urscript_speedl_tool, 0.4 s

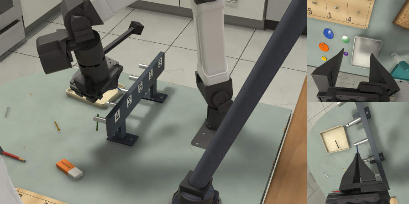R -94 624 957, 9 94 34, 83 12 -55, 2. L -416 617 555, 6 100 7, -41 9 -91, 75. Camera 727, -1 58 82, 100 1 0

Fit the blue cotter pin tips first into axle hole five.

speedl(in_tool([0.013, 0.002, 0.024, 0.06, -0.06, -0.03]), a=5) # right
rq_move(255) # right
speedl(in_tool([0.000, 0.000, 0.000, 0.00, 0.00, 0.00]), a=5) # left
rq_move(0) # left
